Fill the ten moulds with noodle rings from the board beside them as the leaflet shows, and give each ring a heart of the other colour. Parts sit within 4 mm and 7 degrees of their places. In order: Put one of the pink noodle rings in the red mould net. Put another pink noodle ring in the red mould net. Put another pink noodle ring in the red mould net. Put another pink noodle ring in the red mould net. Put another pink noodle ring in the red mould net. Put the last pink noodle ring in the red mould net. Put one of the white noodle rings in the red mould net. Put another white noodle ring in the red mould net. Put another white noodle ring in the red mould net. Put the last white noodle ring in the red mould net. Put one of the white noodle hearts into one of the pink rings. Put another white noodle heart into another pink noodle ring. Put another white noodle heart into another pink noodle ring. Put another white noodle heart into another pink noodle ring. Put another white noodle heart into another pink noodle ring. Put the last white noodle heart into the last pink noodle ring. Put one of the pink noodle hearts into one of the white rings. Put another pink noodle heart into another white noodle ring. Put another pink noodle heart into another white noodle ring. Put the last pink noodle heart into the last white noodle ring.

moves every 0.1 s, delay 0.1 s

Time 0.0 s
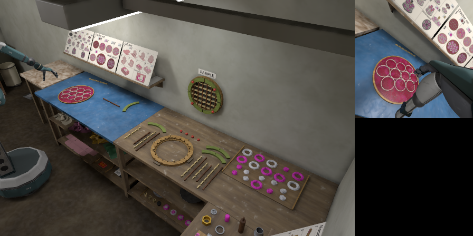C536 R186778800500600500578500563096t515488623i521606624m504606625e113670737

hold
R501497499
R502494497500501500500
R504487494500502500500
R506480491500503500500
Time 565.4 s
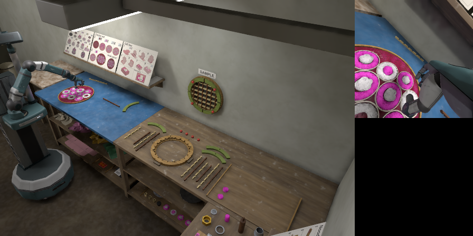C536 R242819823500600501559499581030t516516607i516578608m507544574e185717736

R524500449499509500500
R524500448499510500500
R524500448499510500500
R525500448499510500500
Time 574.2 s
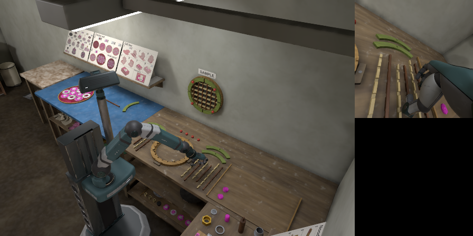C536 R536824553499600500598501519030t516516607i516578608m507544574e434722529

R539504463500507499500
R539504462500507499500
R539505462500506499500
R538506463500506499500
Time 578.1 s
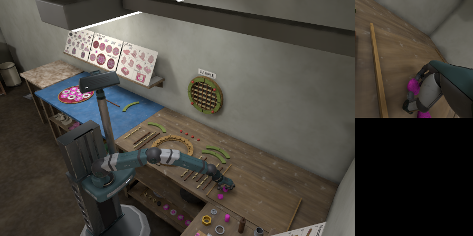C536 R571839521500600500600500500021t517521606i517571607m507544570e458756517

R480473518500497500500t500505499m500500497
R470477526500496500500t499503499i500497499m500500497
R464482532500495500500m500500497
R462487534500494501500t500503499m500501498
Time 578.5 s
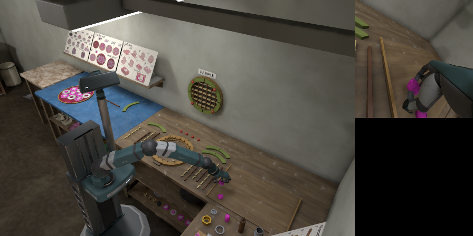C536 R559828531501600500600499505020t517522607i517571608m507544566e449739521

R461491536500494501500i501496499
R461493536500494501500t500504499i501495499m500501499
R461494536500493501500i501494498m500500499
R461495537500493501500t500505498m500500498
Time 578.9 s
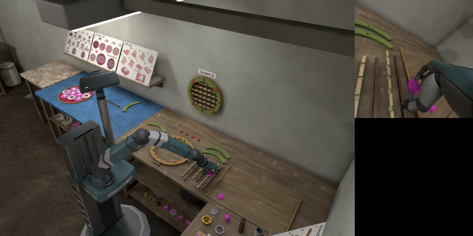C536 R544825544501600500599499514021t517522607i517571608m507545564e439726526

R461495537500493501500
R460495537500492501500
R460495537500492501500
R461495537500492501500
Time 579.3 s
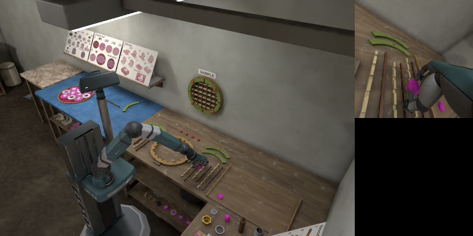C536 R526823558501600500597499525021t517522606i517571608m507545563e428718531

R461495537500492501500
R461495537500491500500
R462495536500491500500
R465495534500492501500
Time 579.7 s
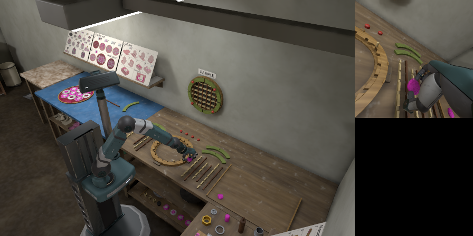C536 R507820575501600500592499539021t517522606i517571608m507545563e419712534

R470496529500493501500
R476497523500494501500
R483498517500496501500
R489499511t500503499i501496499
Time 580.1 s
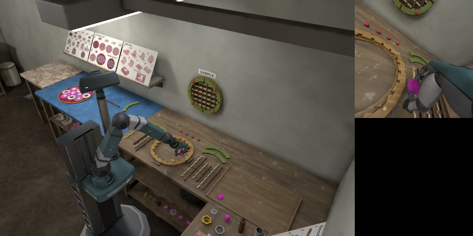C536 R497819584500600500588500547021t517522606i517571608m507545563e413710536

R494499506501499500500t500502499i500497499m500500501
Rm500500502
Rm500500503
hold
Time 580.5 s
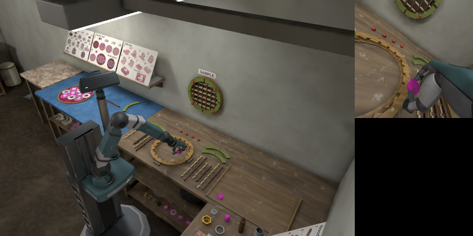C536 R495819585500600500588500547021t517522606i517571608m507545564e412709536

hold
B498500500
B494500500
B489500500
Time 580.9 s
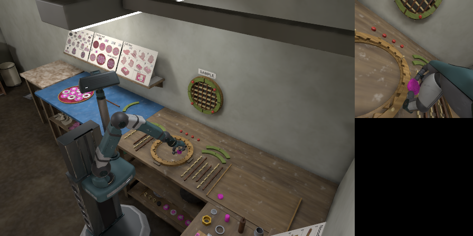C536 R495819586500600500588500547021t517522606i517571608m507545566e412709537

Rm500499501 B485500500
B481500500
B477500500
B472500501
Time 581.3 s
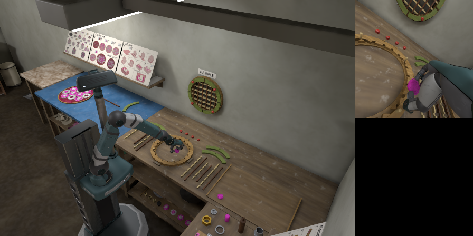C536 R488819591500600500588500547020t517522606i517571608m507544566e405709542

B468500501
B464500501
B460500501
B456500501
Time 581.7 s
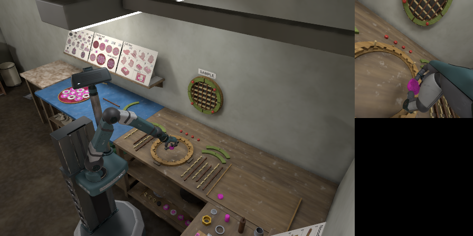C536 R478819599500600500588500548020t517522606i517571608m507544567e393709552

B453500500
B450500500
B446500501
B443500501
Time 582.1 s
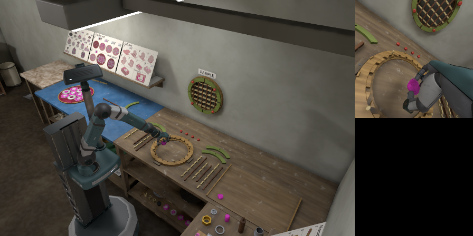C536 R459819615500600500588500548020t517522606i517571608m507544567e376709565

B440500501
B438500501
B436500501
B433500501
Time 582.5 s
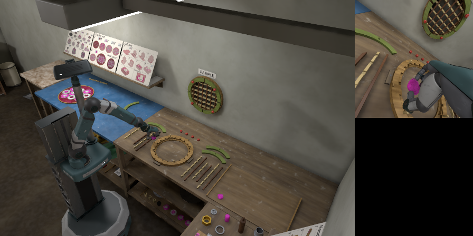C536 R441819629500600500588500548020t517522606i517571608m507544567e355709582

B431500501
B429500501
B428500501
B427500501
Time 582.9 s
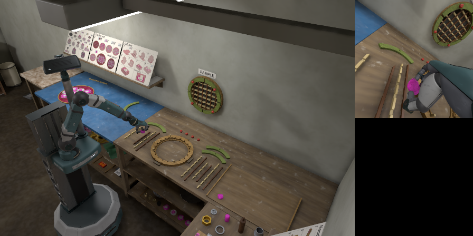C536 R417819649500600500588500548020t517522606i517571608m507544567e331709601

B426500501
B425500501
B424500501
B424500501
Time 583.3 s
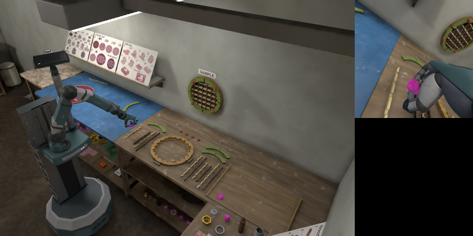C536 R388819671500600500587500548020t517522606i517571608m507544567e305709621

B424500501
B425500501
B426500501
B426500501
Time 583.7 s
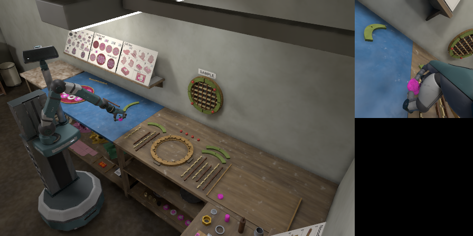C536 R365819689500600500587500549020t517522606i517571608m507544567e279709642

B427500501
B428500501
B430500501
B432500501
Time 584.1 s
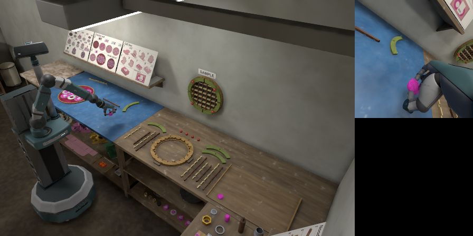C536 R337819712500600500587500549020t517522606i517571608m507544567e255709661

B434500501
B436500501
B439500501
B442500501
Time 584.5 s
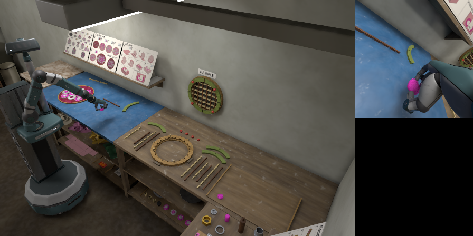C536 R317819727500600500587500549020t517522606i517571608m507544567e232709678

B444500501
B447500501
B451499501
B455499501
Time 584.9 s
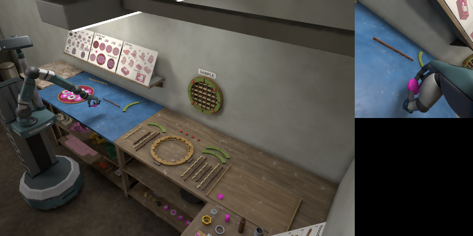C536 R298819742500600500587500549020t517522606i517571608m507544567e214709692

B458500499
B462500498
B466500500
B470500501
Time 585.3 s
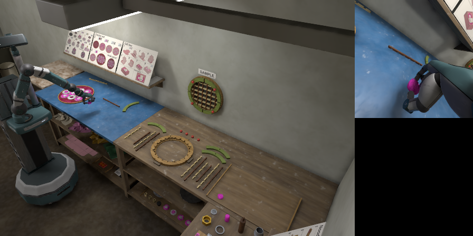C536 R284819753500600500587500550020t517522606i517571608m507544567e201709703

B474500500
B478500500
B482500500
B486500500
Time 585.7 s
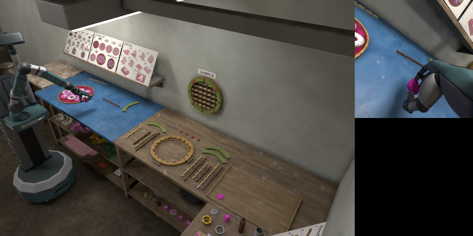C536 R274819760500600500587500550020t517522606i517571608m507544567e193709709

B491500500
B496500500
hold
Rt499501499
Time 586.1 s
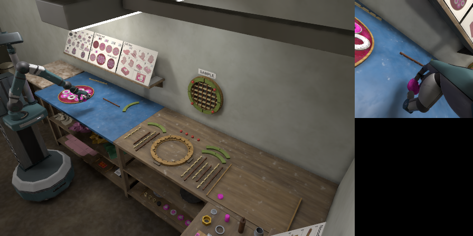C536 R272819761500600500587500550020t517522606i517571608m507544567e191709710

hold
hold
hold
R496501503500499500500
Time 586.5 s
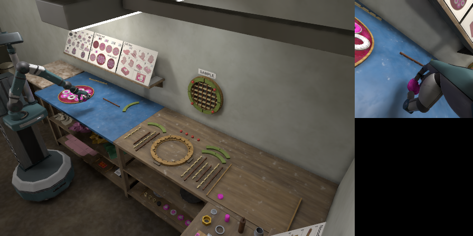C536 R272819761500600500587500550021t516522606i517571608m507544567e191709710

R491501508500497500500
R484502515500495500500
R477504522500493500500
R470506530500491500500
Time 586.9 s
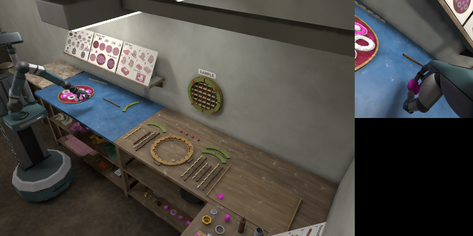C536 R267820766500600500584500554021t516522606i517571608m507544567e189709712

R464507535500490501500
R461507537500489501500t500502499i501496499
R460506539500488500500
R459507539501488500500t500503499i501495499m500501499
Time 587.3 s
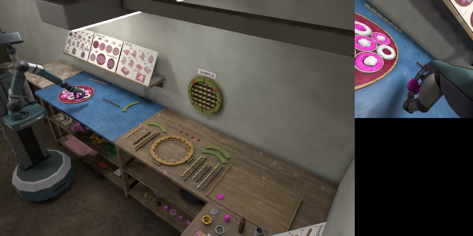C536 R250823782500600499573500568020t516522606i517571608m507544567e185709717

R459507539501489500500t500504499m500501498
R459508539500489501500i501494499
R459508540500488501500t500505498i501493498m500500497
R460509538501489500500m500500498
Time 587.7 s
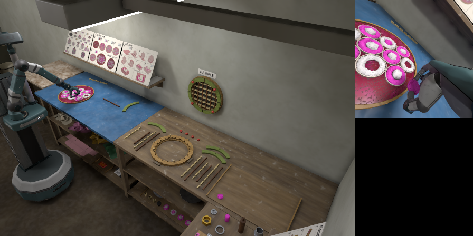C536 R235826796500600499562500579021t516522606i517571608m507545565e182710724

R463509535501490500500
R469509529500492500500
R475510523500493500500
R483509515t500504499i501495498
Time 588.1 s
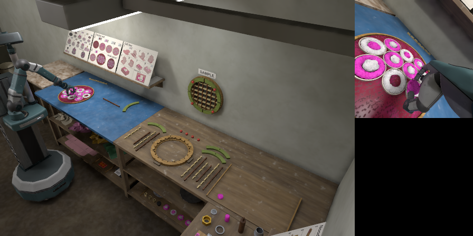C536 R220831810500600499549500587020t516522606i517571608m507545563e179713731

R490508509501498501500t500502499i500496499
R495504504t500501499i500497499m500500501
Rm500500502
R499500500m500500503
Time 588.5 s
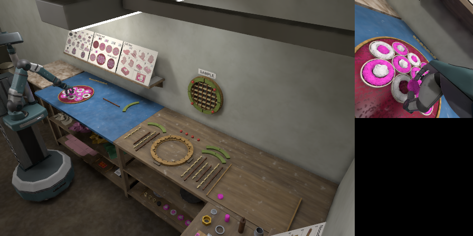C536 R218833812500600500548500588021t516522606i517571608m507545563e179714733

hold
R500501501
R500504503500499500500
R499509505
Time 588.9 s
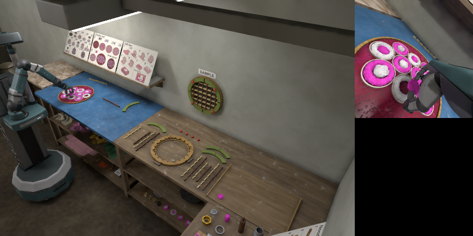C536 R218833812500600500548500588021t516522606i517571608m507545566e180715734

R499512506
R500513505
R500511504
R500508502
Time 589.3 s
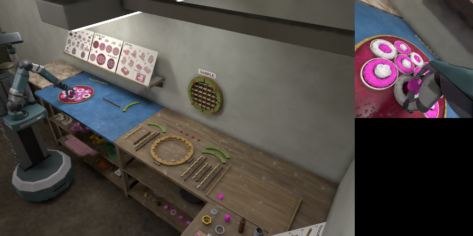C536 R217839815500600500547500588021t516522606i517571608m507545566e181718738

R500505501
hold
hold
hold
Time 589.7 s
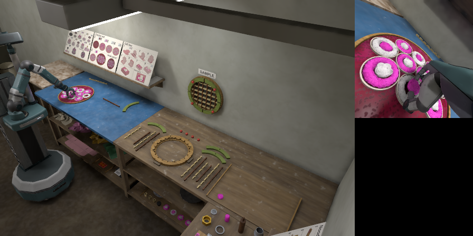C536 R217840815500600500547500588021t516522606i517571608m507545566e182719739

Rt500501500i500498500
R500499500t499500500i500499500
R500497500t500498500i500502500
R500494500t499496500i499504499
R500491499t499493500i499507499m500500502
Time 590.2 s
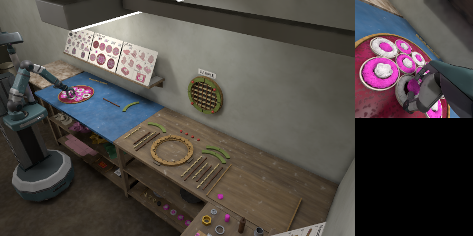C536 R217838815500600500547500588025t516519606i516574608m507545566e181718738

R500487499t499494501m500499505
R502478498t500497501i500503500m500500505
R506470495500501500500m500499505
R516466486500504500500t501501500m500500504
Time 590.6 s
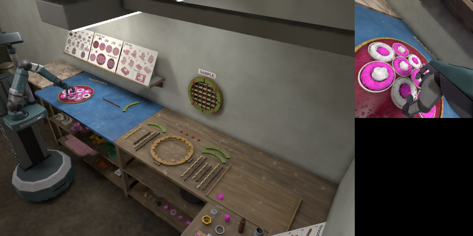C536 R220828813500600500548500588031t515515607i516578608m507544572e179714733

R525468478500507500500
R534476471500509500500
R539486466500510500500
R542493464499511500500
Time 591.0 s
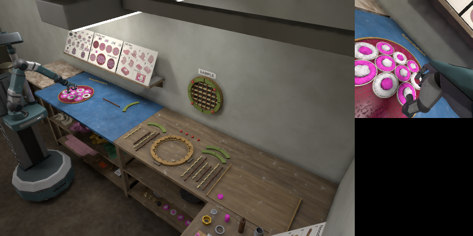C536 R232819803500600500558500581030t516516607i516578608m507544574e179709723

R542497463499511500500
R541499464500511500500
R539500466500511500500
R534501470500509500500
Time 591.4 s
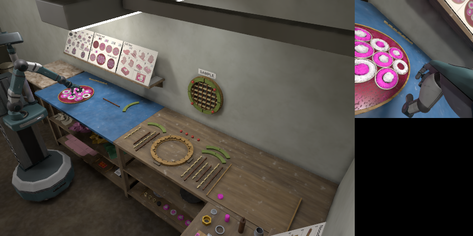C536 R251819787500600500572500569030t516516607i516578608m507544574e184709718

R527501476500507499500
R519500483500504499500
R513500488499503500500
hold
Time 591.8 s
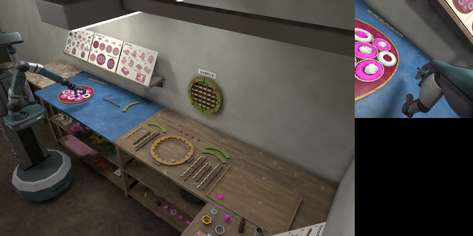C536 R258819781500600500576500565030t516516607i516578608m507544574e187709716

hold
R501499499
hold
hold
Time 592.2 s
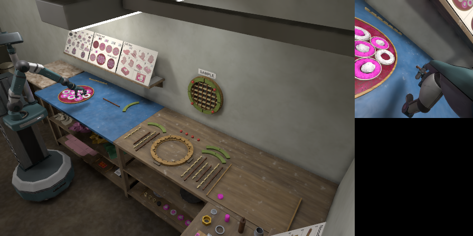C536 R258819781500600500577500564030t516516607i516578608m507544574e187709716

hold
Rt506512501i504494503m499497503
Rt507521500i504494504m499502508
Rt507520500i504494504m499503509
Rt507520498i502494503m499504509
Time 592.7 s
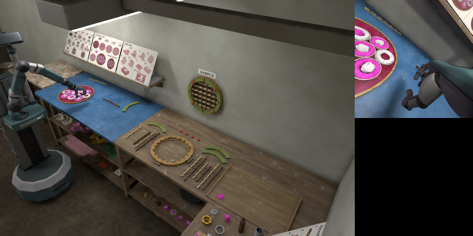C536 R258819781500600500577500564011t522532608i520573612m506544581e187709716

Rt506519497i501493503m499505509
Ri500493502m500505509
Rt503508500i499495502m500506509
Rt503502504i500499503m500507508
